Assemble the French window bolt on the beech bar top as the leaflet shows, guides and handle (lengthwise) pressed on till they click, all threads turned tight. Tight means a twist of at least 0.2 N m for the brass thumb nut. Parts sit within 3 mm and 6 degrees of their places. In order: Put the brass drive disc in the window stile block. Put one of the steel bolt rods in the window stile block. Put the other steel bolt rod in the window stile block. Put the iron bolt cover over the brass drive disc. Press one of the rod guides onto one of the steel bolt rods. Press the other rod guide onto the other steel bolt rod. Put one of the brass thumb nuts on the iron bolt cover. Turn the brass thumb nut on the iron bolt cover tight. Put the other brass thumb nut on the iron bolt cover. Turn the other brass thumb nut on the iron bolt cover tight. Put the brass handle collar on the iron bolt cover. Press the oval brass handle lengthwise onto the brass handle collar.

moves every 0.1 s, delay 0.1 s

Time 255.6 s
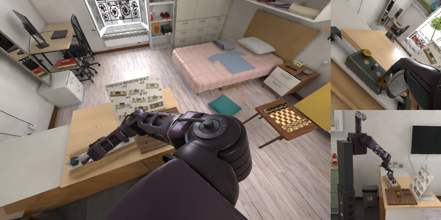C555 R406673301500600500432500574014t511520604i512558606m506537557r492534551l482533546e478595308 E452555

R500500498500441500500t500501500
R501500498499445500500t500501500i500501500e491468518
R501500499499448500500m500500501l500500501
R500499500499456501500
R497497502500464502500t501500500m500500502r500500502l500500501e469475485
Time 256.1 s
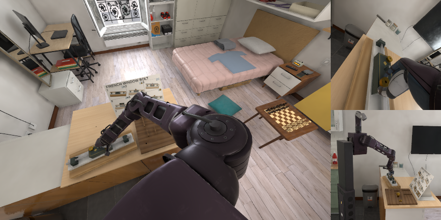C555 R407674300501600500401501489015t511520604i513558606m506537558r492534552l482533547e473580315 E452555

R497497501500470501500l500500501
R500498500500471499500t501500501i500494500m500500504r500500503l500499503
R501499499500476499500
R502500500500484499500t500501500i501493500e501510494
R500500499500510499500t500504499i501496499
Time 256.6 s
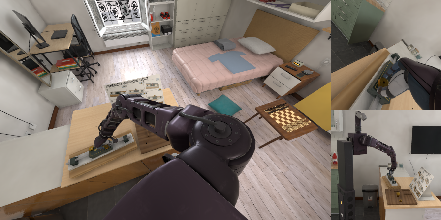C555 R406673301500600499417499444014t513519605i512555606m506536562r492534555l482532550e468580309 E452555

R500500499500538500500t501511498i502489497m500500499r500500499l501501499
R500499498500557500500t501516496i502485494m500500497r500500497l501500498
R501499498500562500500t503520494i503483493l501500498
R501499498500563500500t504521493i503481492m500500497l501500498e522531502
R501499498501562499500t505521493i503480492m500500497r500500498l501500498
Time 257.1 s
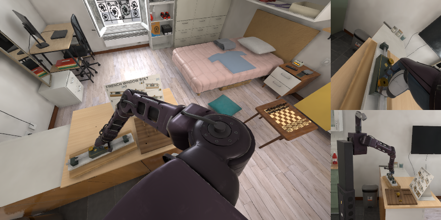C555 R406673301499600499401500512010t510521604i514552605m506537560r492534552l483533548e474583314 E452555

R501499499500562499500t507521493r500500498l500500498
R501499498501562500500t506520494m500500497r500500498l500500498
R500498497501563500500r500500498l500500498
R499498497500560500500e480520445
R501499496500542499500m500500498r499501498l500501499
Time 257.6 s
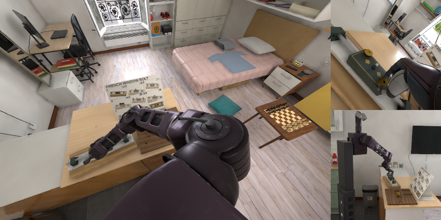C555 R406673302499600500460500592010t512522604i513553605m506537555r492533550l483533545e471595297 E452555

R502499496500520499500
hold
Rm500501499r500501499l500501499
hold
R500499496500489500500t502511497i501488496
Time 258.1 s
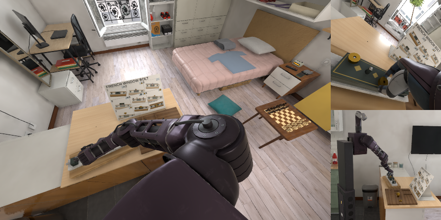C555 R407673302500600500487500599010t513523604i513553606m506537553r492535548l482534544e469597292 E452555

R500499496500468500500t500501500i500499500m500499501r500499500l500499501
R500499496500450500500t499498500i500501500r500499501
R501499497500442500500t499495500i500502500
R501500498500441500500e521485541
R500500498499441500500t500498500i501500499
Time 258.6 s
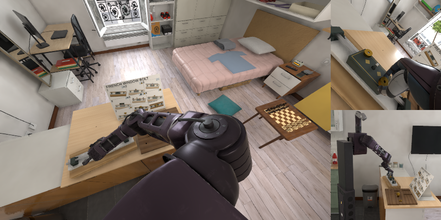C555 R406673301500600500429500571015t512520604i512558606m506537554r492534548l482533544e478594309 E452555

R500500499499443500500e504475526
R501500499499448500500
R501500499499453500500
R500499499500461500500
R497497502500469501500
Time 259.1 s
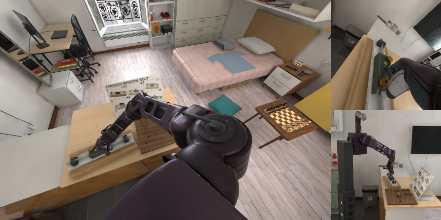C555 R407674300500600500401500490016t512519604i513558605m506537554r492534549l482533544e474581315 E452555

R497497502500474501500t500501500i500501500m500500503r500500502l500500501e478485486
R498497501500475500500m500500505
R502500499500476499500i500496500m499500508r500500507l501499506
R501499499500479499500
R501500499500487499500r500500504e502510496
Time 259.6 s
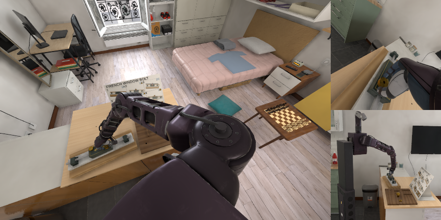C555 R407673301500600500415499448015t512519604i513557605m505536561r492533553l482533548e467579310 E452555

R500500498500514500500t501501500i500499500
R500500499500541500500t501508499i501493498m500500499r500500499l500501499
R500499499500557501500t502515496i502486495m500500497r500500497l500500498
R500498498500562501500t502522494i503481493e520514511
R500499498500563500500m500500497r500500497l501500498e523533500
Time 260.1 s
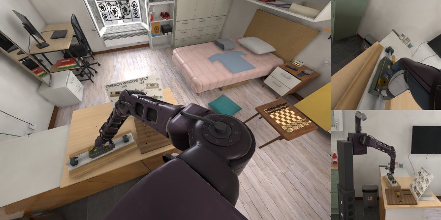C555 R406673301499600499400499493010t512522604i514553604m505536561r492534554l482533549e473580315 E452555

R501499499500562499500t504521494m500500497l501500498
R501499499500562499500r500500498
R501499498501562499500t506519494i501482493m500500497r500500498l500500498
R500499498501562500500r500500498
R501499497501555500500t504515496i501486495
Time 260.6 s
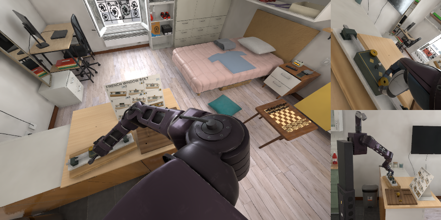C555 R406673302500600499443500582009t511523604i514554605m505536556r492533551l483533546e473594302 E452555

R502499497500518499500t501505499i501495499m500500501r500500501l500500501e498512482
R501500497500476499500t499499500i501501500
R501499498500449500500t499497500i501501500
R502499498500441501500m500500501e523487542
R502500498500440500500
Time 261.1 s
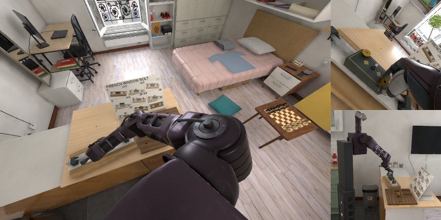C555 R406673301500600500436500576013t511521604i515557606m505536557r492533551l482533547e478595308 E452555

R501501498500441500500t500499500
R500501498500442500500e494470520
R500500498499445500500
R500499500499452500500
R498497502500461501500e468472486
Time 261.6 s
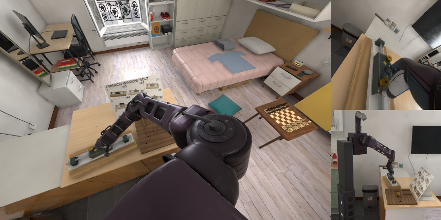C555 R407674300500600500400500491014t510520604i515557605m505536557r492533551l482533547e473581315 E452555

R497496502500467501500t501500500i499501500m500500502r500500502l500500501
R500498500500469499500t502501500i498496500m500500505r500500504l500500503
R501499499500475499500l500500503
R502500500i499495500e502508496
R500500499500516500500t501503499i500498499e508498510
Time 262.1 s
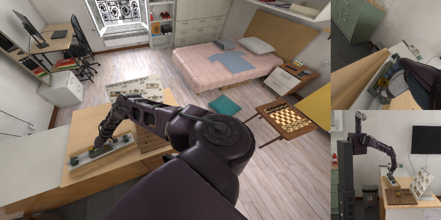C555 R407673301500600500418500443013t512520605i513555606m505536562r492533555l482533549e468580309 E452555

R500500499500543500500t501511498i502490497m500500499r500501499l500500499
R500498499500559501500t502518495i503483494m500500497r500500498l500500498
R500498498500562501500t503522493i503481492r500500497l501500498e520516510
R500499498500562500500m500500497l501501498e523535499
R501499499500563498500t504522493m500500497r500500498l501501498
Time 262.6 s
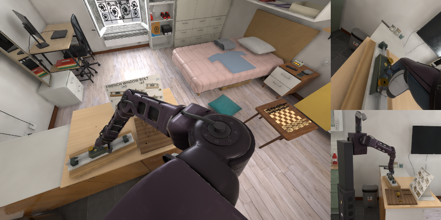C555 R406673301499600500401499516010t511522604i514552605m505536559r492534553l482533548e475584314 E452555

R502499499500563499500t505521493i502481492r500500498l500500498
R501498498501563500500m500500497r500500498l500500498
R500498498501562500500
R501498498500557500500t505520494i504480493m500500498r500500498l500500498
R502499497500537499500
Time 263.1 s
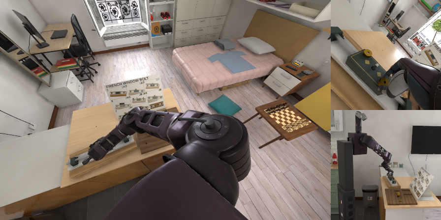C555 R406673302499600500464500593010t511522604i513553605m505537555r492534550l482533545e471596297 E452555

Ri503480492m500501498r499501498l500501499
hold
hold
R501499497500497500500t503518494i504480493r500501499l500501499
R501499496500478500500t501509498i502490498e516505520
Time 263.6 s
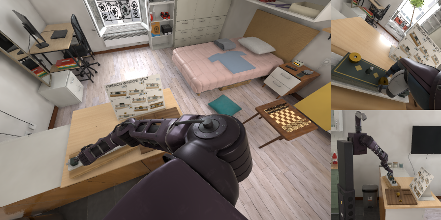C555 R407673302500600500485500599010t514523604i513554605m505537553r491534548l482534544e469596292 E452555

R501499496500457500500t499500500i499500500r500499500l500499500
R501499497500444500500t500497500i499501499r500499501l500499501
R501499498500441500500t500495500i500502499
R501500498499441500500e517481537
R500500498499442500500t499499500
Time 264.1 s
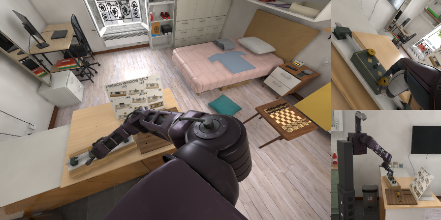C555 R406673301500600501421500561015t514520604i513558605m505537553r492534548l482534544e480593311 E452555

R500500499499444500500e494469521
R500500499500447500500
R500499500500455500500
R498497501500465501500m500499504r500500502l501499502
R497496502500472501500m500499506r500501504l501498503e477484486
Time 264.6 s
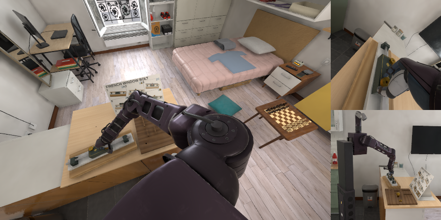C555 R407674300500600500402500479015t513520604i513559605m505537553r492534548l482534544e471579314 E452555

R499497501500474500500m500499506r500500504l500499504e488498488
R501499500500475498500t500501500i500495500m500500506r500500505l500500504
R501500499500480499500
R501500499500491499500i500495500e502507498
R500500498500519500500t500501500i500498500
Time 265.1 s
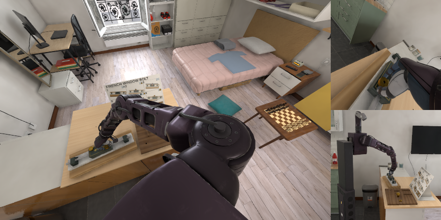C555 R407673301500600500418500443014t513520604i513556606m505536562r492534555l482533549e468580309 E452555

R500500499500545500500t500508499i501492498m500500499
R500498499500560501500t501515496i502486495m500500497r500500497l500500498
R500498498500563501500t502522493i503481492l501500498e521519509
R501499498500562500500m500500497e523536498
R502499499500562499500t504522493i503481493m500500497r500500498l501501498
